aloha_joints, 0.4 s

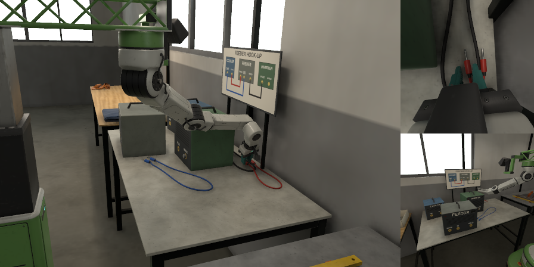R joints -46 56 60 42 -17 -69 -97, 931 343 31, 17 49 -85, 96 10 25, 26. Torso joints 514. Base. Camera 145 -1030 655, 34 89 -29, 94 -35 3
[-0.802, 0.978, 1.042, 0.738, -0.297, -1.201, -1.689, 0.28, 0.514, 0.000, 0.000, 0.000]

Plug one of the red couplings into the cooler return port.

[-0.767, 0.984, 1.018, 0.660, -0.295, -1.162, -1.682, 0.28, 0.515, 0.000, 0.000, 0.000]
